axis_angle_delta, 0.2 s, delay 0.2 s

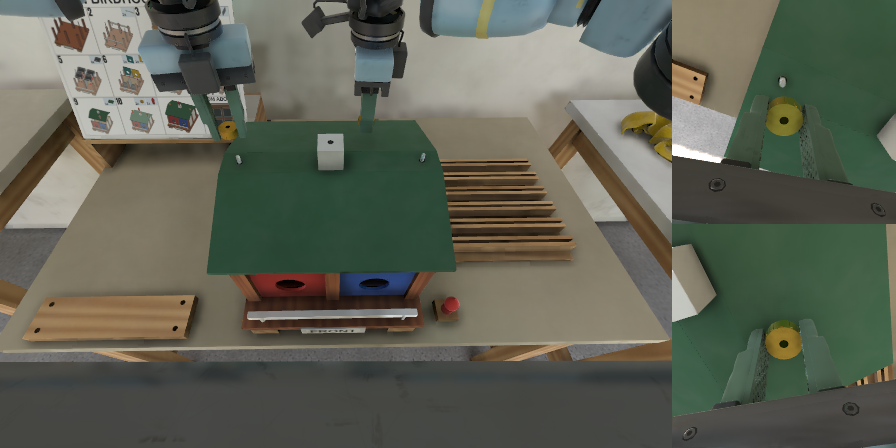R 594 -53 1022, 0 0 -100, 100 -7 0, 26. L 524 153 1056, -1 0 -100, 19 -98 0, 26. Base. Head 0 56. Camera 181 -1 1315, 56 0 -83, 0 -100 0

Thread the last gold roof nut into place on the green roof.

right position: -0.2 0.1 0.1; rotation: -0.41 -0.88 0.26 0.1; gripper: 0.0
left position: -0.2 0.1 0.1; rotation: -0.53 -0.84 0.09 0.1; gripper: 0.0
base: 0.0 0.0 0.0
